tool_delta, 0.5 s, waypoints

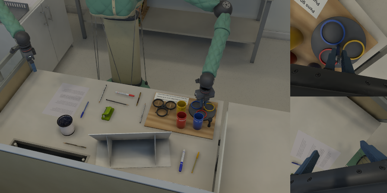R -770 1299 1540, 0 100 0, -48 0 88, 110. L 321 1453 1305, 0 100 0, 98 0 21, 15. Base. Camera 1519, -2 72 69, 100 3 0

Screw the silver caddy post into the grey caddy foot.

R500500500 L499501501500500506512 B500500500
